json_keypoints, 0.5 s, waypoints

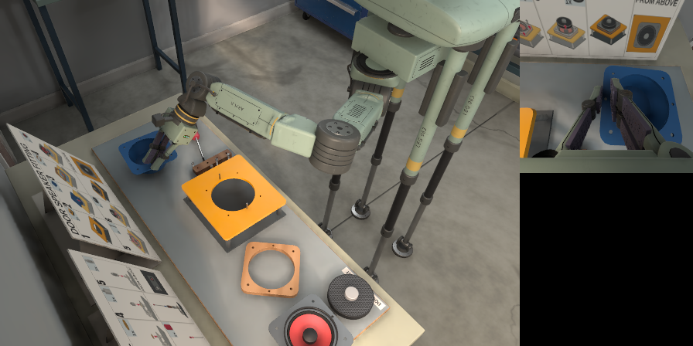R 805 -213 81, 66 -9 -74, -3 -100 9, 13. Base. Camera 1057 568 921, -40 -52 -75, -79 61 0
{"arm": {"points": [725.9, -202.2, 170.7, 805.8, -196.8, 79.8, 804.8, -229.4, 82.9]}, "base": [0.0, 0.0, 0.000]}

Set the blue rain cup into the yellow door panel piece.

{"arm": {"points": [724.6, -197.7, 204.7, 804.4, -194.1, 114.0, 803.5, -223.1, 116.7]}, "base": [-0.1, -0.1, 0.000]}
